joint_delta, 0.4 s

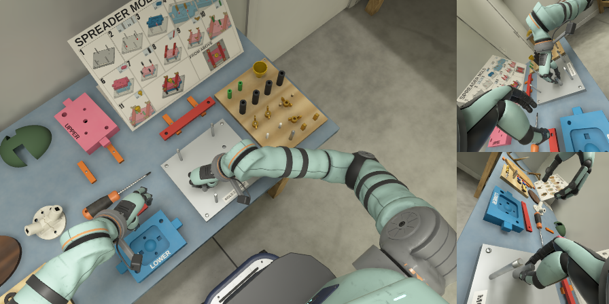R joints 29 31 -35 115 64 -88 30, 426 -73 41, 4 0 -100, 64 77 2, 3, tips 16 27 105, 16 47 106, 6 38 53. L joints 82 63 -81 119 88 -49 33, 435 85 146, 0 0 -100, -52 86 0, 42, tips 13 -12 104, 18 -66 105, 4 -67 105. Torso joints 296. Base. Camera 194 33 959, 27 -22 -94, -64 -77 0

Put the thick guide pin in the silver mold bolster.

R501500500500501498502502t500498500i500502500m500500500 L500500500500500500500501t500500500i500500500m500500500 B500500500
